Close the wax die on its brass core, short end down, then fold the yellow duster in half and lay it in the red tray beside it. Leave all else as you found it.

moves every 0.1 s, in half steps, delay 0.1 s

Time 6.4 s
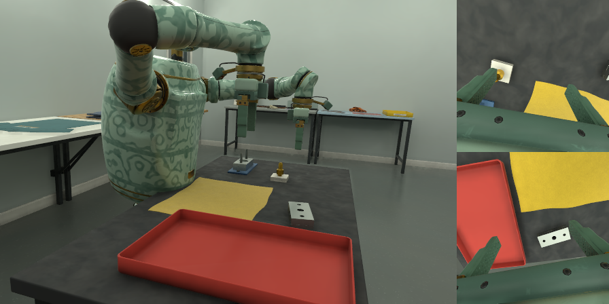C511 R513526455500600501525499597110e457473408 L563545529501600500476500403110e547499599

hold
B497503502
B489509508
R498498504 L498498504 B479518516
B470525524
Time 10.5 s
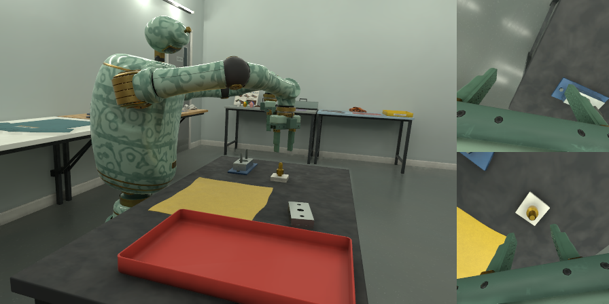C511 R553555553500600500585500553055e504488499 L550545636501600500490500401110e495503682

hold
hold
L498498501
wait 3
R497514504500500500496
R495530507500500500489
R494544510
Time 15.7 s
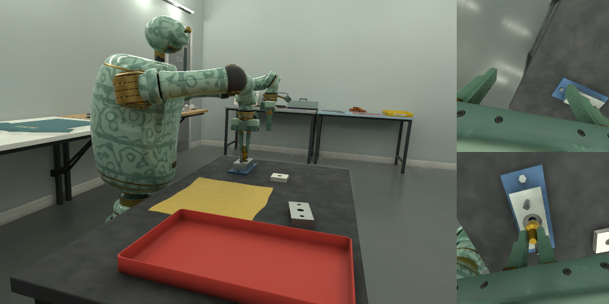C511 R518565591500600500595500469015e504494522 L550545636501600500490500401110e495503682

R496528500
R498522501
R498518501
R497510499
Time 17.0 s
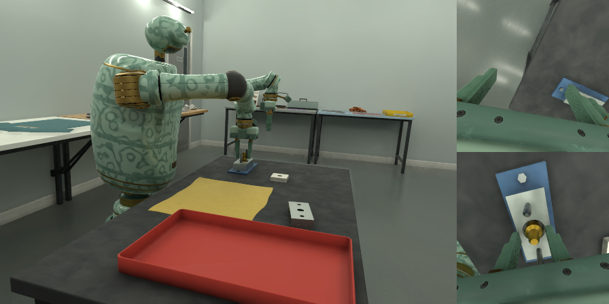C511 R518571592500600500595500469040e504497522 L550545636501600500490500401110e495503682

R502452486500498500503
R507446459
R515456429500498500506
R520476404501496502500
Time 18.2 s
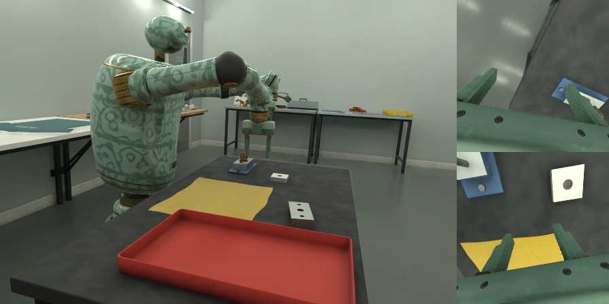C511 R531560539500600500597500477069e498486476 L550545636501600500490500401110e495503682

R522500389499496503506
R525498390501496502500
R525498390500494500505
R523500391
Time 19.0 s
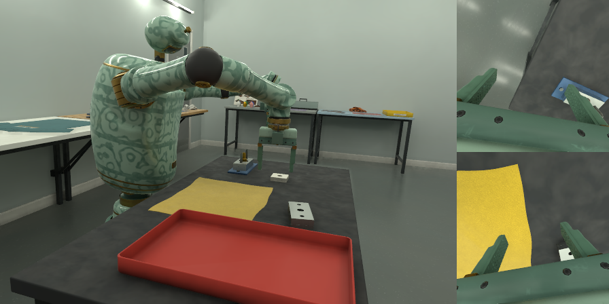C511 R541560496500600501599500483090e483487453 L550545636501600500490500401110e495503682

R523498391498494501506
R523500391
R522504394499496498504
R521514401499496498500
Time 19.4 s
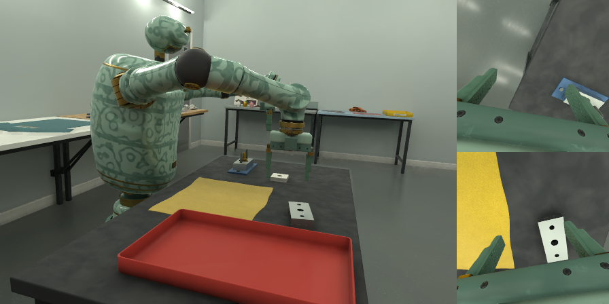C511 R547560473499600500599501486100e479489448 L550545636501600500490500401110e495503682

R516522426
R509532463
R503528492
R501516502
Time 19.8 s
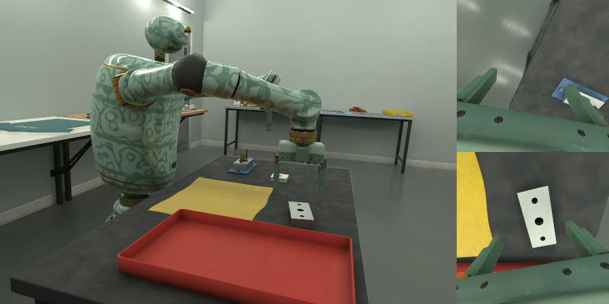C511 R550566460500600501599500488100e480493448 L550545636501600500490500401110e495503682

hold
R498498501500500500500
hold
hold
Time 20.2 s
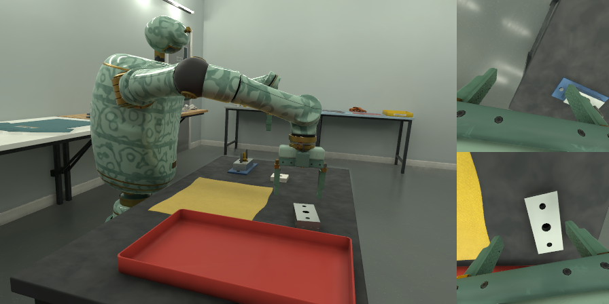C511 R550567461500600500599500488100e480493448 L550545636501600500490500401110e495503682

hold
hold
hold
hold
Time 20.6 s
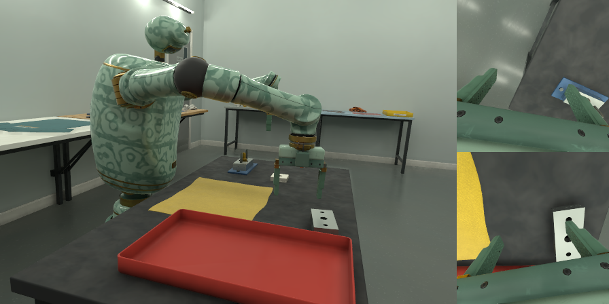C511 R550567461500600500599500488100e480493448 L550545636501600500490500401110e495503682

R510504489500502500497
R525508473500504500492
R541514456500506500500
R554516445498508501495
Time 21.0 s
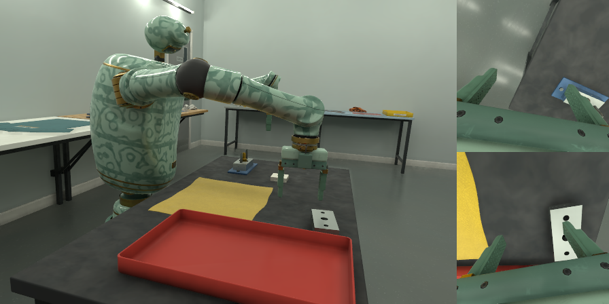C511 R553568457500600500599500486092e484496451 L550545636501600500490500401110e495503682

R555522447497508499500
R545526456499508498491
R528534471
R515542484497502499494
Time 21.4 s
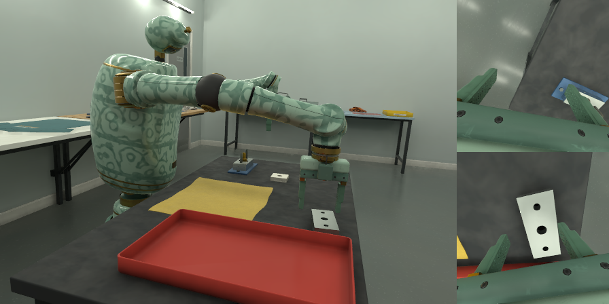C511 R563573447499600501598501480078e495507465 L550545636501600500490500401110e495503682

R506540495497500499500
R502534499
R500520500
Re500504500
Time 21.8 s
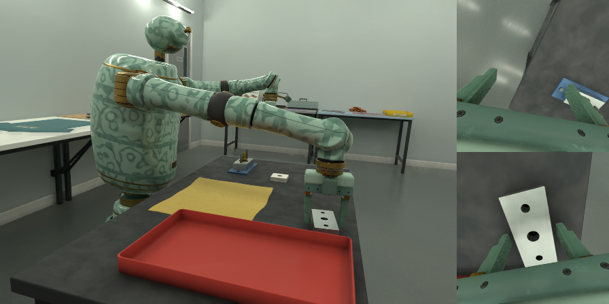C511 R564581446500600500598500480072e498514472 L550545636501600500490500401110e495503682

R500500500
R499498498500500500460
R499498498500500500460
R498500501500500500460
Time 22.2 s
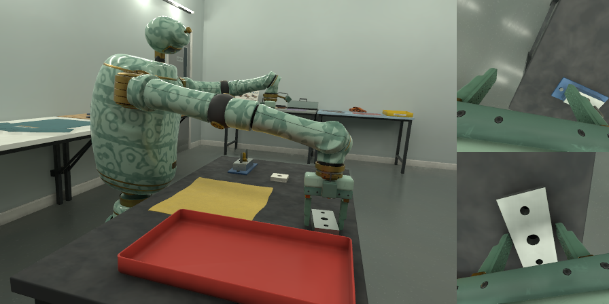C511 R564582446500600500598500480056e498514472 L550545636501600500490500401110e495503682

R498500501500500500490
R498500501500500500490
R498500501500500500490
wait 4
R498482501
R498460505
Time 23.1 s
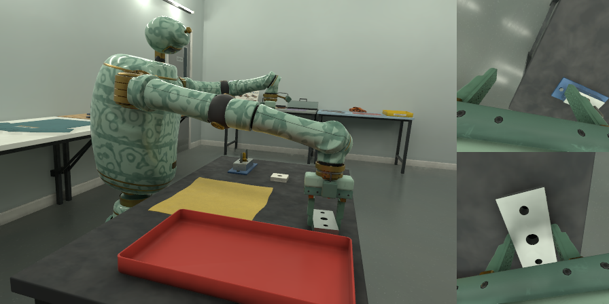C511 R564582446500600500598500480056e497513471 L550545636501600500490500401110e495503682

R494428516
R489408532
R480406552
R476420571
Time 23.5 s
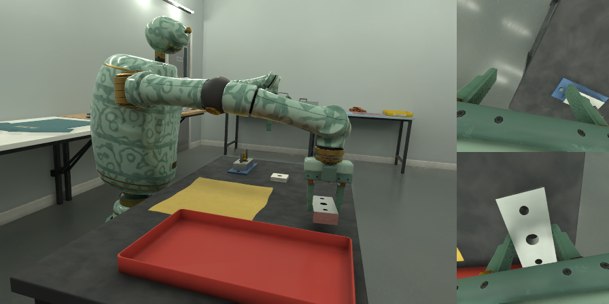C511 R563568450500600500598500480056e491497460 L550545636501600500490500401110e495503682

R472448589502502499500
R469472601
R467488607502504499500
R466492609
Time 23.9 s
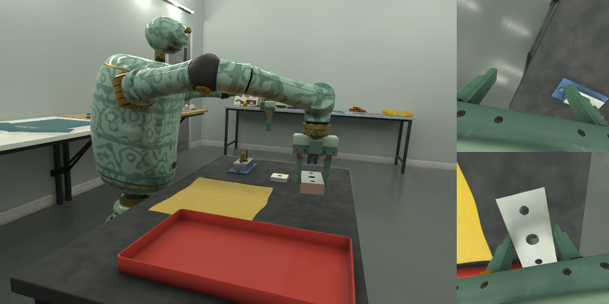C511 R557559469500600499598499479056e486489456 L550545636501600500490500401110e495503682

R466494609
R466494609501502502500
R468496609
R468496609500502500500
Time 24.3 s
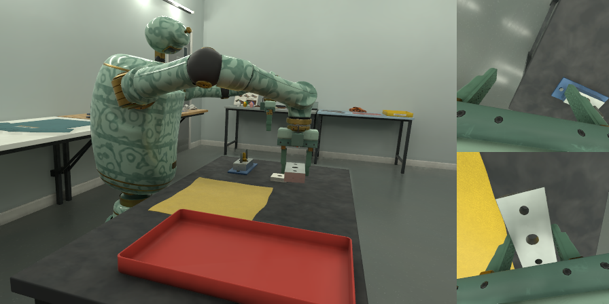C511 R550558491500600500597500477056e487486458 L550545636501600500490500401110e495503682

R465496608502504499500
R465496608
R467496607502502499500
R468496609500502500500
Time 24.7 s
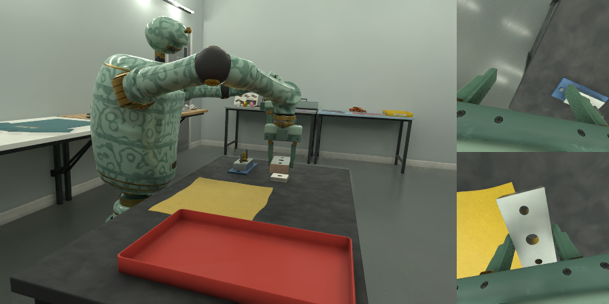C511 R542558515500600500597500475056e492485465 L550545636501600500490500401110e495503682

R468496609500502500500
R467496607502502499500
R467496607502502499500
R466496605
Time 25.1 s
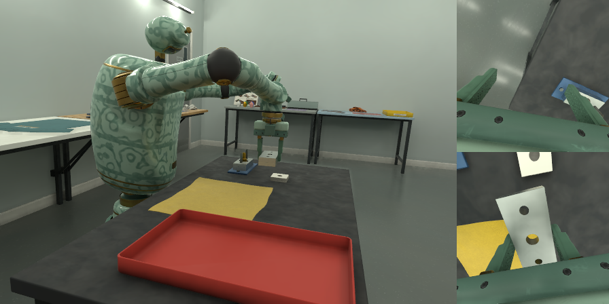C511 R536558535500600500596500473056e498485477 L550545636501600500490500401110e495503682

R467496607500502500500
R467496607
R467494607502504499500
R466496605
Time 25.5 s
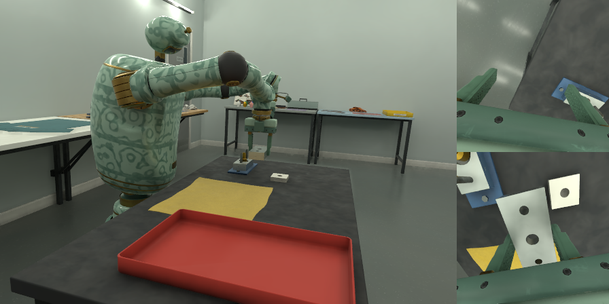C511 R529558557499600499596500472056e503486493 L550545636501600500490500401110e495503682

R468496604501502497500
R468496604499502498500
R469496601502502499500
R471496592502502499500
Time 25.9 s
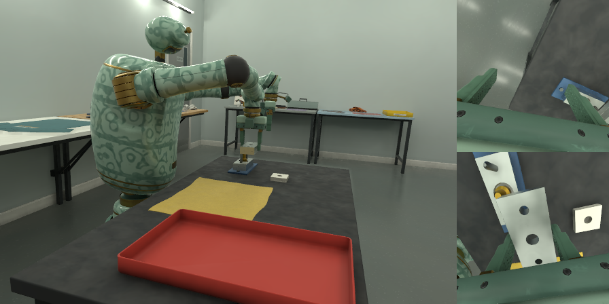C511 R522558579500600499595500469056e504487512 L550545636501600500490500401110e495503682

R480502565
R488506539
R494504516
hold
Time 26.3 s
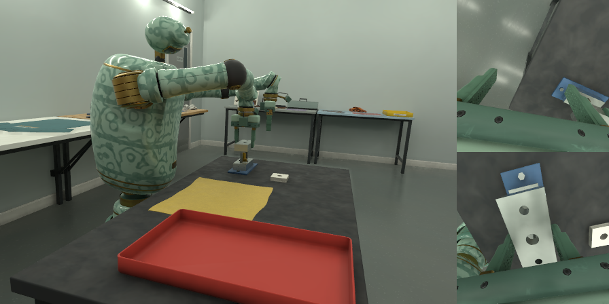C511 R518560591500600500595500469056e503489521 L550545636501600500490500401110e495503682

R500496500
hold
R498498501
R497506499500502500500
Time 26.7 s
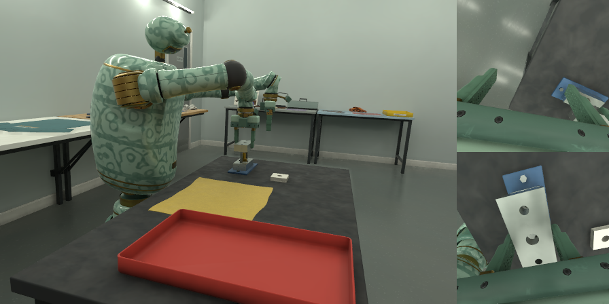C511 R518560591500600500595500469056e503489521 L550545636501600500490500401110e495503682

R496512497
R497516499
R499518498
R500520500
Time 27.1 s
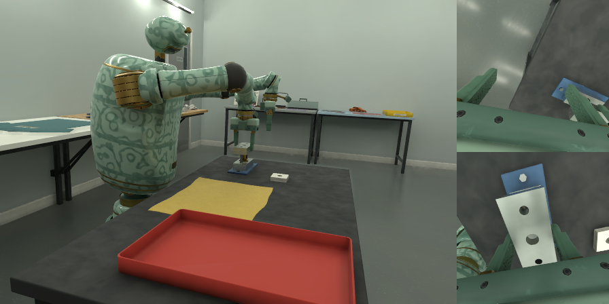C511 R518564591500600499595500468056e503491522 L550545636501600500490500401110e495503682

R498524501
R498524501
R496524502
R496524502
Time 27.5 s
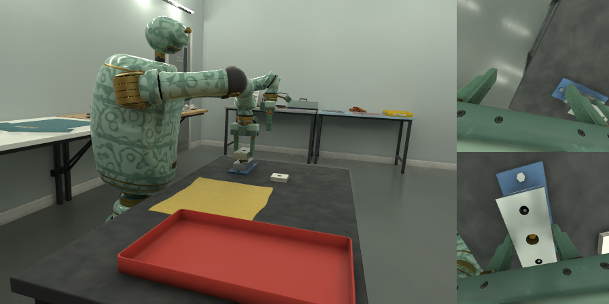C511 R518569591500600500595500468056e504495522 L550545636501600500490500401110e495503682

R496520502
R496510502
R496502502
hold
hold
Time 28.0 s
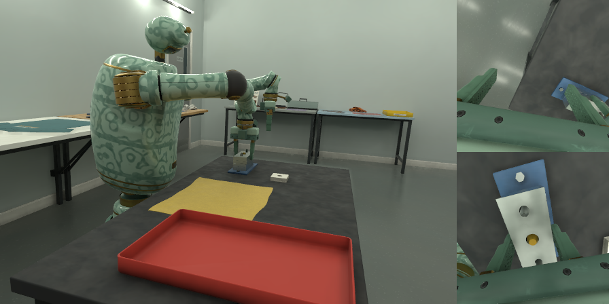C511 R518572591500600500595500468056e504497522 L550545636501600500490500401110e495503682

R496504502500500500524 L487506515
R496502502 L473516531
R498484501 L455526550
R501460497 L443534563
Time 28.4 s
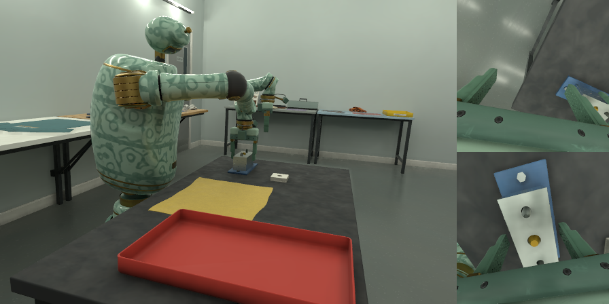C511 R518570591500600500595500468080e504496522 L544550643501600500490500400110e489505687

R506434495 L434540571
R511422490500502500500 L431542577
R516440488500516500500 L429542578
R518468487500528500500 L429542574
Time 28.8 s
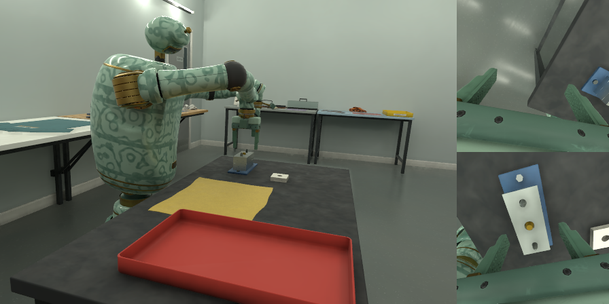C511 R521558589500600500592500461080e503488520 L529559659501600500490500401110e471506698

R523488483500536500500 L422544559499502503500
R526492481500538500500 L415542536499502503489
R527496478499538498500 L422528486
R529498477499536498500 L435514438500500500492
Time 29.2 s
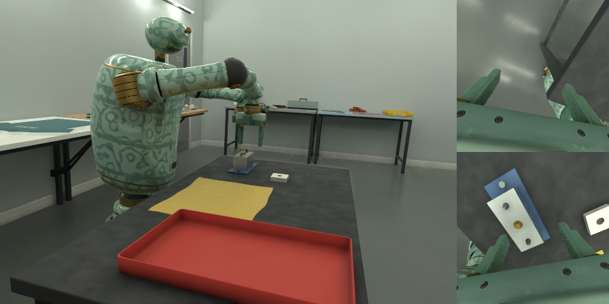C511 R525556586500600500581500441080e503488518 L515566664500600500489500401099e455504703

R531502476502536499500 L454500404
R531502476502538499500 L471492392501500502493
R531502476500538500500 L480488388
R532500478500536500495 L481486387500500500494
